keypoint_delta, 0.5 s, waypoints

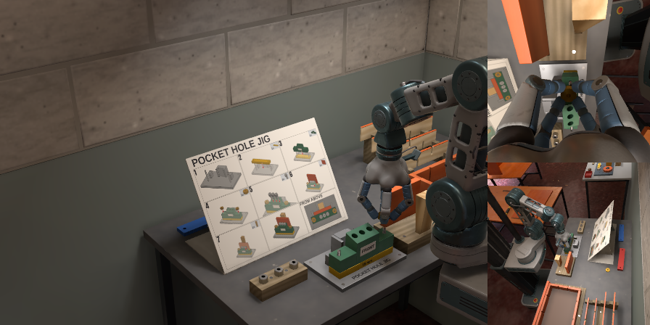R 321 805 1338, 0 100 0, -19 0 -98, 24, tips 0 -22 156, 21 0 157, 0 21 156, -22 0 157. Base. Camera 926, -2 44 90, 100 4 0

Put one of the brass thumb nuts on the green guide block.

R502513497498500485506499513t500508496i485500493m500485492r515500493 B500500500
